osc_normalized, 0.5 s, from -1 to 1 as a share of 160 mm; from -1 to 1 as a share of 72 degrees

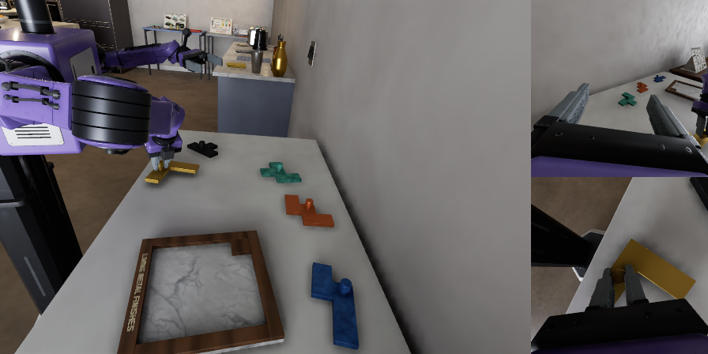R 291 -46 45, -18 42 -89, 92 38 0, 21. L 475 267 288, 63 -78 -7, -78 -61 -15, 94. Base. Camera 373 -857 482, 27 82 -51, 96 -26 9

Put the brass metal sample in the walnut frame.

[0.309, -0.421, 0.318, 0.001, -0.002, -0.288, 1.00, 0.000, 0.000, 0.000, 0.000, 0.000, 0.000, -1.00, 0.000, 0.000, 0.000]
